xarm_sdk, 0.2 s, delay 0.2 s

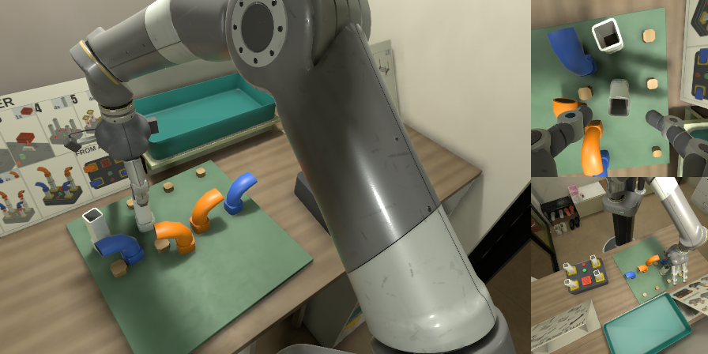R 464 516 159, 0 0 -100, 79 61 0, 70, tips 0 -48 176, 30 125 157, 0 45 178, -30 123 158. Camera -29 191 706, 73 6 -69, 16 -98 8
arm.set_servo_cartesian([464.0, 515.9, 159.5, -179.8, -0.1, 127.6])
arm.set_gripper_position(389)
arm.move_thumb(0.0, -47.6, 175.7)
arm.move_index(30.3, 124.6, 157.0)
arm.move_middle(0.0, 45.3, 177.7)
arm.move_ring(-30.3, 123.3, 158.3)

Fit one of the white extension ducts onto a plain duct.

arm.set_servo_cartesian([463.3, 516.6, 146.9, -179.8, -0.2, 127.7])
arm.set_gripper_position(270)
arm.move_thumb(0.0, -39.3, 175.7)
arm.move_index(30.3, 124.6, 157.1)
arm.move_middle(0.0, 37.0, 177.8)
arm.move_ring(-30.3, 124.9, 157.2)
